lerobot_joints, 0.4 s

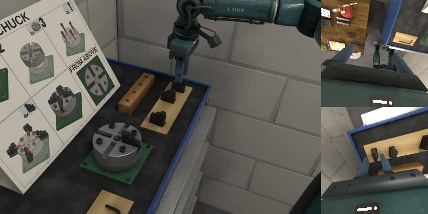R joints 103 72 -104 87 -86 88 15, 458 -463 62, 0 0 -100, 0 100 0, 34. L joints -32 138 50 92 130 -95 37, 435 259 285, 0 0 -100, 0 -100 0, 110. Torso joints 443. Base. Camera 245 276 552, 27 -73 -63, -92 -38 6
{"right_j1.pos": 102.9, "right_j2.pos": 72.0, "right_j3.pos": -104.5, "right_j4.pos": 87.0, "right_j5.pos": -86.0, "right_j6.pos": 87.8, "right_j7.pos": 14.6, "right_grip.pos": 31, "left_j1.pos": -31.7, "left_j2.pos": 138.0, "left_j3.pos": 50.4, "left_j4.pos": 92.1, "left_j5.pos": 129.6, "left_j6.pos": -94.6, "left_j7.pos": 36.8, "left_grip.pos": 100, "t1.pos": 443.4, "forward.pos": 0.0, "left.pos": 0.0, "turn_left.pos": 0.0}

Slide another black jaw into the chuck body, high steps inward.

{"right_j1.pos": 100.6, "right_j2.pos": 72.4, "right_j3.pos": -105.1, "right_j4.pos": 87.7, "right_j5.pos": -86.7, "right_j6.pos": 85.0, "right_j7.pos": 16.0, "right_grip.pos": 31, "left_j1.pos": -31.7, "left_j2.pos": 137.9, "left_j3.pos": 50.4, "left_j4.pos": 92.2, "left_j5.pos": 129.6, "left_j6.pos": -94.6, "left_j7.pos": 36.8, "left_grip.pos": 100, "t1.pos": 443.4, "forward.pos": 0.0, "left.pos": 0.0, "turn_left.pos": 0.0}
